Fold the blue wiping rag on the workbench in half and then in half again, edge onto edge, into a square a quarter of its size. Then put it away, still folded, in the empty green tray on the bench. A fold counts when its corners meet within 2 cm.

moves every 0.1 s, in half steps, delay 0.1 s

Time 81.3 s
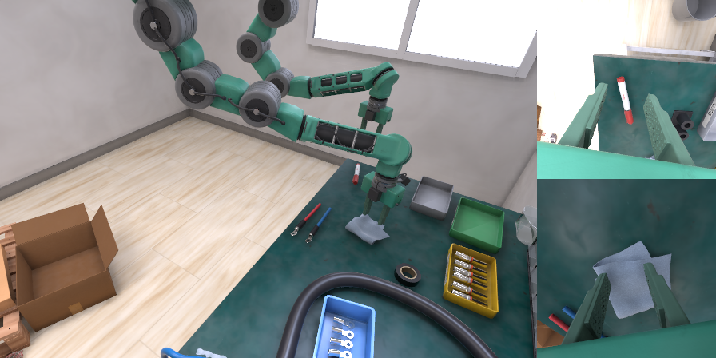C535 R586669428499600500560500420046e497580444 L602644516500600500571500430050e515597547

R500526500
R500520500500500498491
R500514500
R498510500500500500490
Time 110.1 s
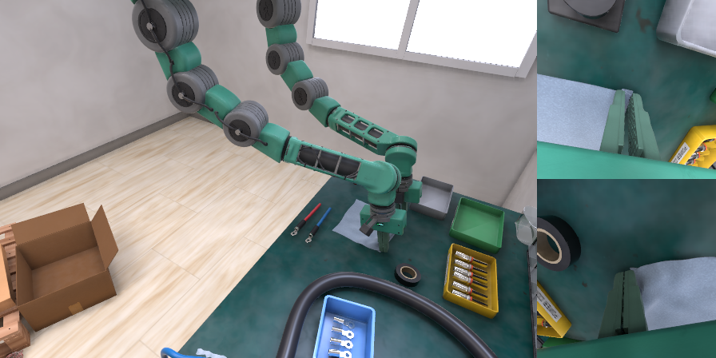C535 R590674400523596485420528553000e488591438 L614674433523596485580473447000e540596514

R537506470493500489500 L527506485493500489500
R538506466491500489500 L531506485493500487500
R540502465491500487500 L527506487493500487500
R541500467493500491500 L527504487495500489500
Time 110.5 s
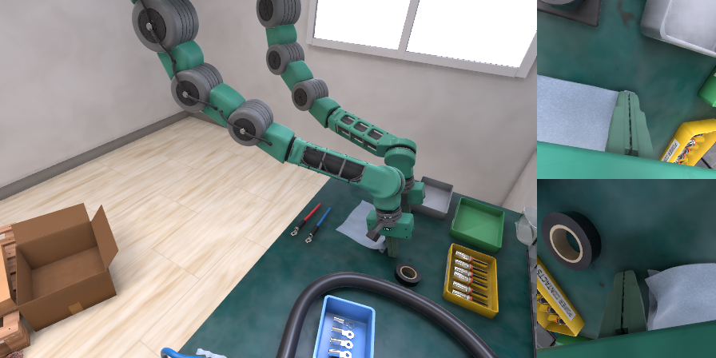C535 R597674393530593480423537552000e492589436 L619674430531593479577463449000e540597514

R528492479 L521494492497500494500
R511476491502500500540 L510482499502500502540
R477460515509500511500 L482460516507500513500
R446448536515500523540 L451448532515500523540
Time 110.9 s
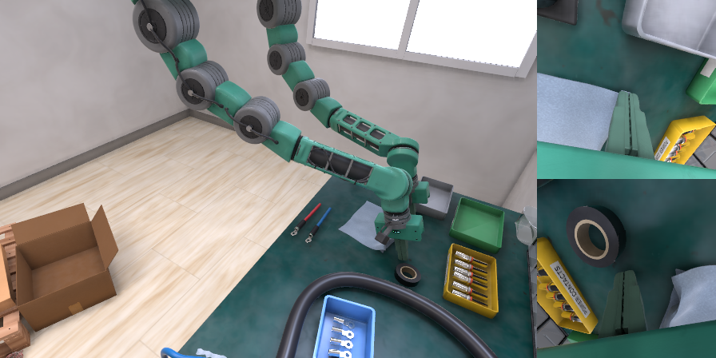C535 R599670392529594481422535552000e494587435 L620670430529594481578466448000e541596513

R425456550517498528540 L429458546519500528540
R416470556520500532540 L418472555521500530540
R416490556522500534540 L414488558522500532540
R427498550522500534540e500482500 L419498553522500532540
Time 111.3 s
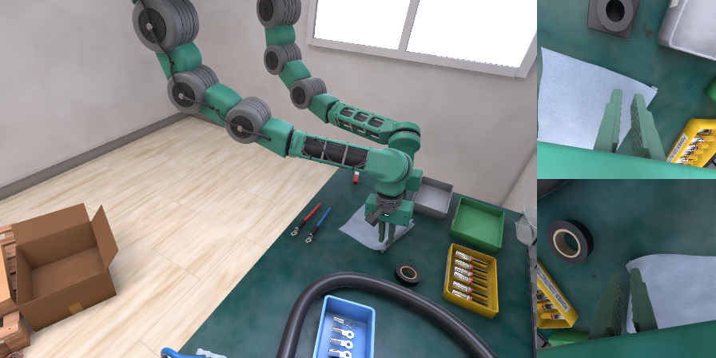C535 R583664402510599493417512555022e489588437 L605664440510599493583488445023e537596517

R455500531515500523540e506482497 L449500534515500523539e500496500
R483498512507500511532 L479500514507500511500e502500498
Le504506498
hold
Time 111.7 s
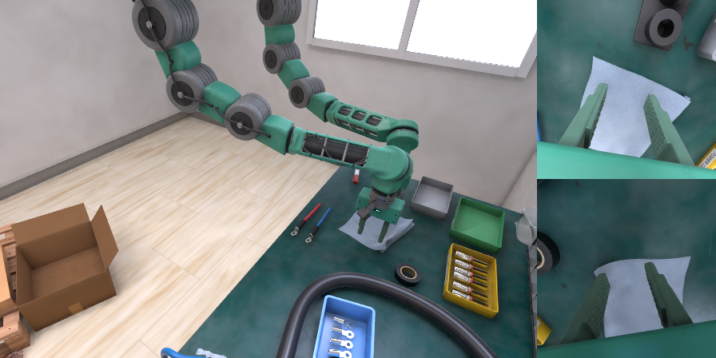C535 R577664406500600500417500555057e489585437 L599664444500600500583500445059e537595517

L500500500
R500500502500502500490 L506500497500502500492
R504502504500506500500 L515500492500506500500
R506508503500512500500 L527502485500512500500
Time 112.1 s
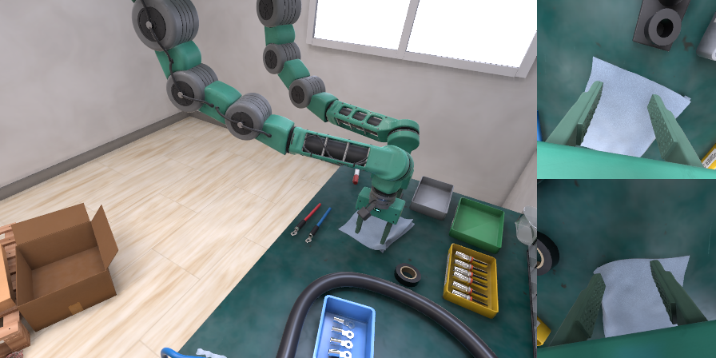C535 R578664406500600500418500557062e490585437 L600664444500600500582500443062e538595516

R508512503500516500500 L538504480500516500500
R504516504500518500500 L538510478500518500500
R504516502500516500500 L530520483500516500500
R502520502500512500500 L519528490500512500500
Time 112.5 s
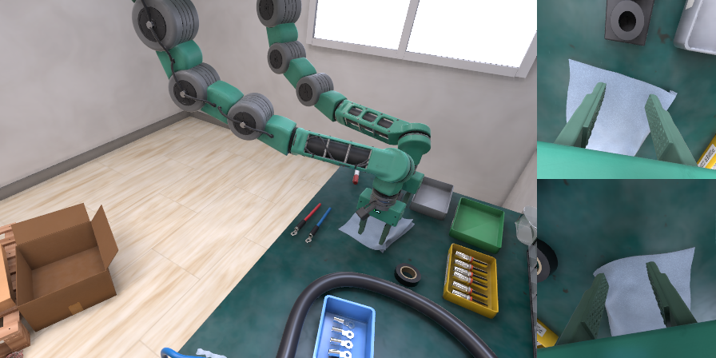C535 R579667407500600500424500565053e491585437 L607666440500600500576500434054e544590510

R500526500 L510530495
R500526500 L504528498
R498524500 L500524500
R500518500 L500518500
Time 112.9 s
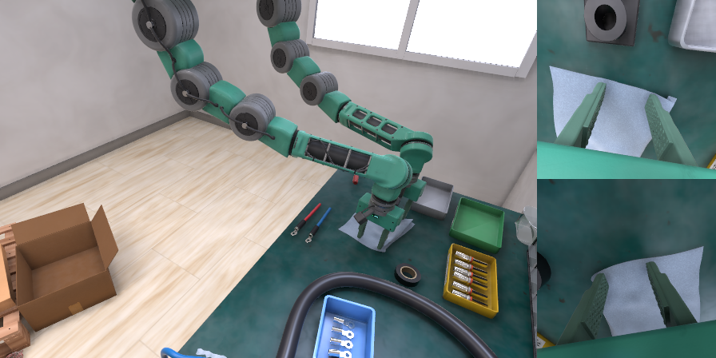C535 R579672407500600500426500567053e492586436 L608672439500600500574501433054e546589508

R500514500 L500512500
R500510500 L500510500
hold
hold
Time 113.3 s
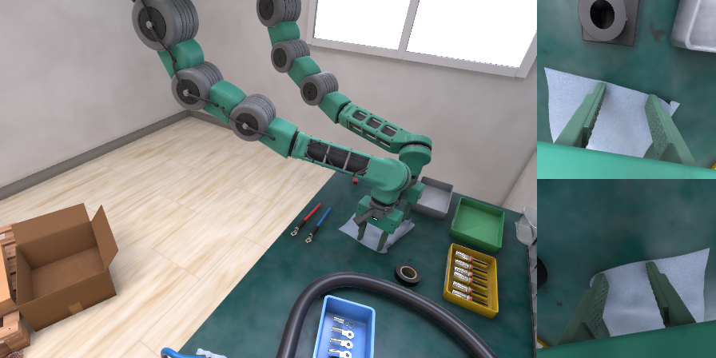C535 R579673407500600500426500567051e492586436 L608673439500600500574500433053e546589508

R498510500500500500492 L498508502500500500490
R498510500500500502483 L498510502500500500490
R496512500 L498510502500500500490
R496512502502500502490 L498512502
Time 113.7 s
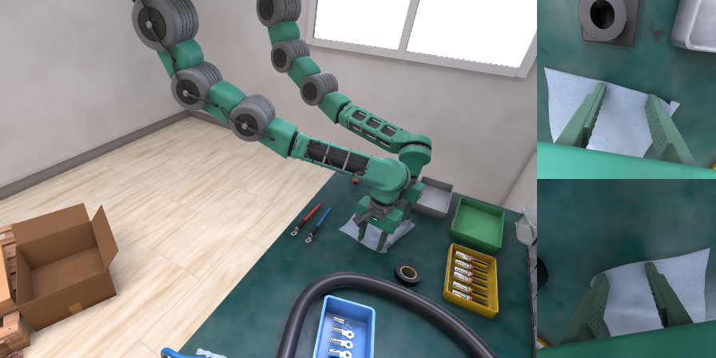C535 R580673406501600499426501568042e493586436 L608673439500600500574500433048e546590508

R492512505502500502490 L496512502500500500490
R492510505500500502490 L496512504500500500490
R494512503500500502490 L496514504500500500490
R492512505502500502490 L496514504500500500490
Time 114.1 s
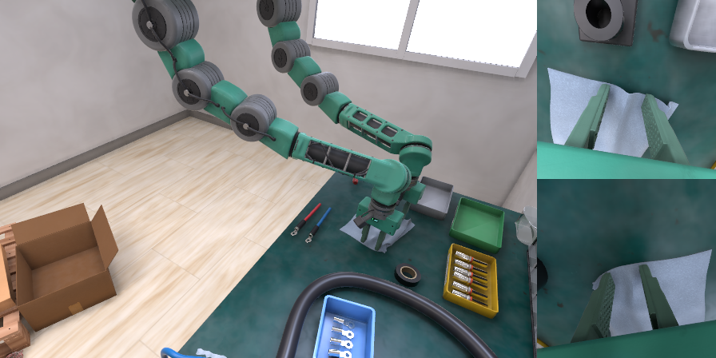C535 R580674407501600499426501568032e493586436 L608673439500600500574500433042e547589508

R492514503502500502490 L496516504500500500490
R494512503500500502490 L496516502500500500490
R496512500500500502490 L496516502502500500490
R496512500500500500491 L496518504502502500490
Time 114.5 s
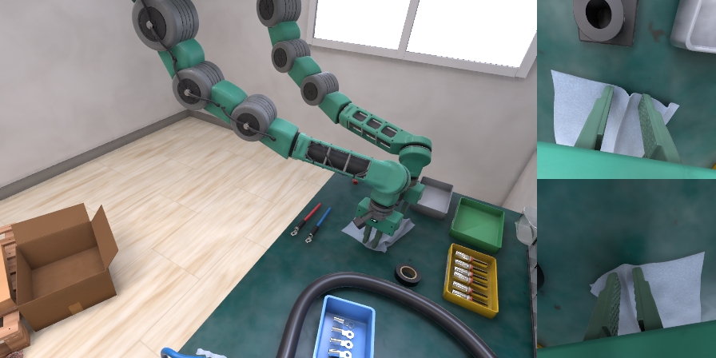C535 R579675407500600500426500568013e493586436 L608674439500600500574500433032e547589508

R496510500500500500494 L496518504500500500490
R494510503500500500495 L493514507500500500490
R494508503 L493514507500500500490
L494512505500500500491
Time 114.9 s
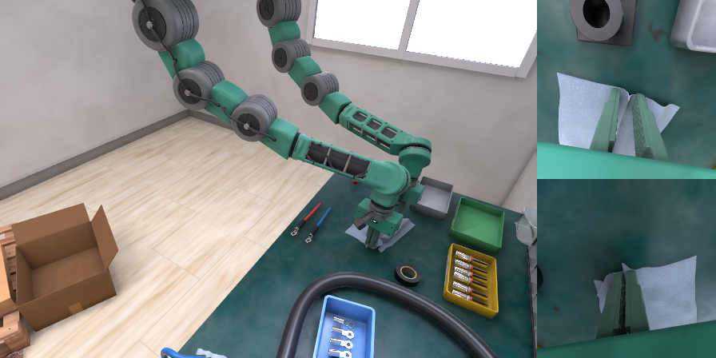C535 R580675407500600500426500568003e493586436 L608675439500600500574499432013e547590508

L496510504500500502493
L496508502500500502495
hold
hold
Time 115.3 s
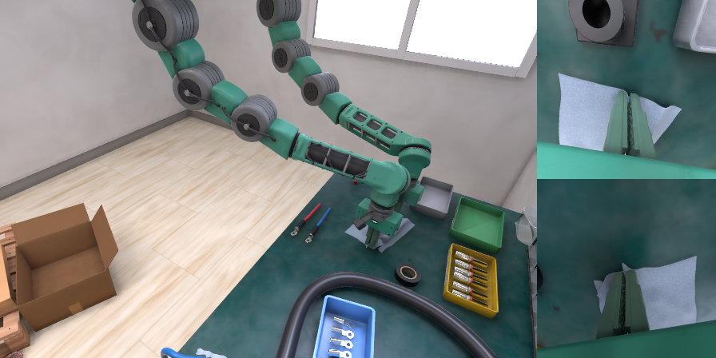C535 R580675407501600500426500568003e493586436 L608675439500600500574500433003e547589508

R494502501 L496502502
R494494501 L496494502
R496480500 L498480502
R500464500 L500464502
R502448500 L504448500
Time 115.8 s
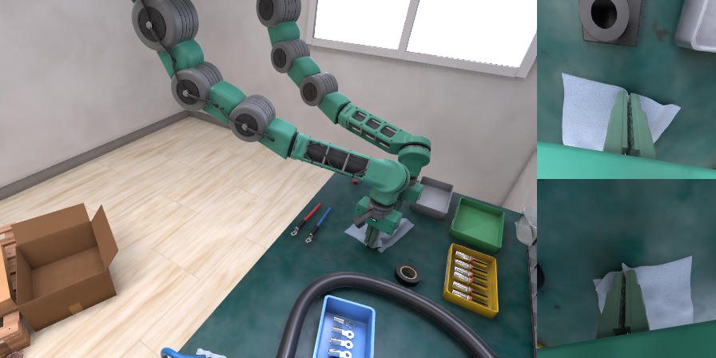C535 R579672407500600500426500568003e492586436 L608672439499600500574500432003e546590509

R502436498 L500438502
R500434498500498502500 L500432500502498500500
R502432498500496502500 L498432502502496500500
R502438498500494500500 L498440502
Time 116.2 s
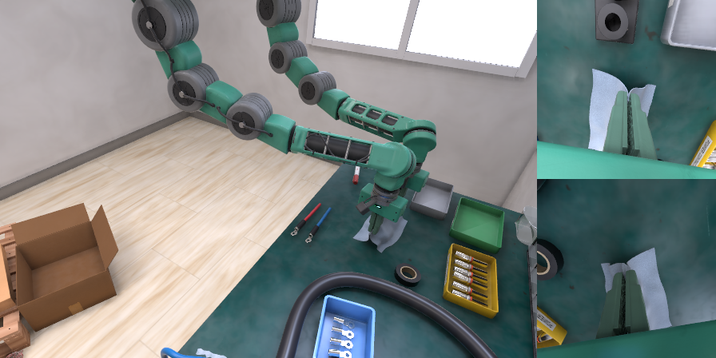C535 R579659407500600500426500567003e490584437 L608659440500600500575500433003e545589510

R502450498500494500500 L498450502500496500500
R500472498 L496470502
R500488498
hold
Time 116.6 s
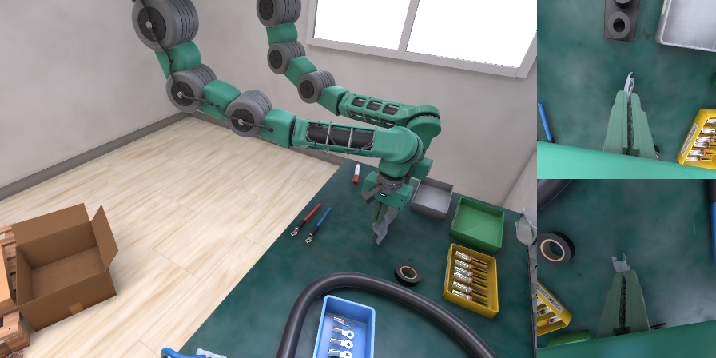C535 R580652406500600500424500565003e490583437 L607652440500600500576500435003e544588511

hold
hold
hold
hold
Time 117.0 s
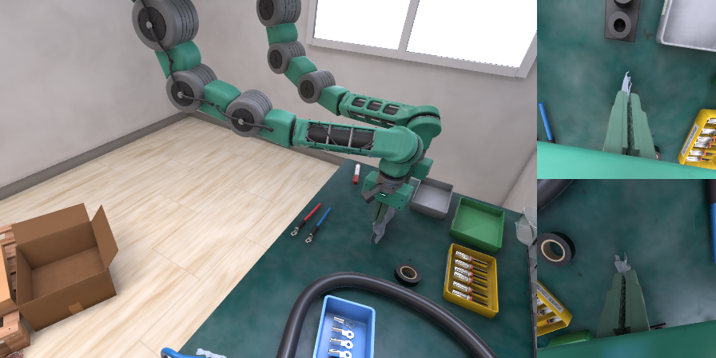C535 R579652406500600500424500565003e490583437 L607652440500600500576500435003e544588511

R500500500
hold
hold
hold
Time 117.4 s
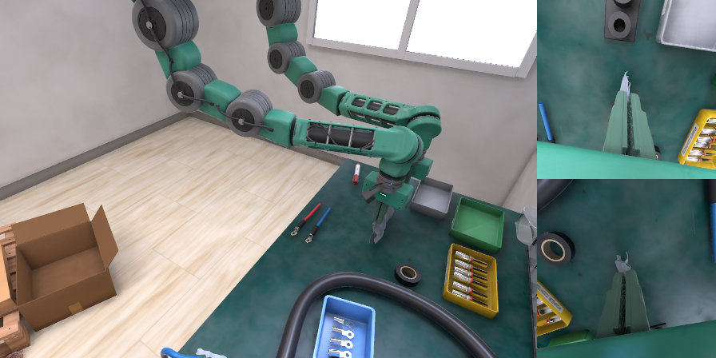C535 R580652406500600500424500565003e490583437 L607652440500600500576500435003e544588511

hold
hold
hold
hold
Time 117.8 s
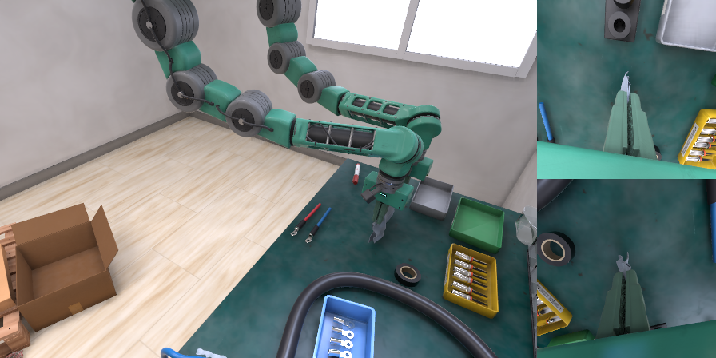C535 R580652406500600500424500565003e490583437 L607652440500600500576500435003e544588511

hold
hold
hold
hold
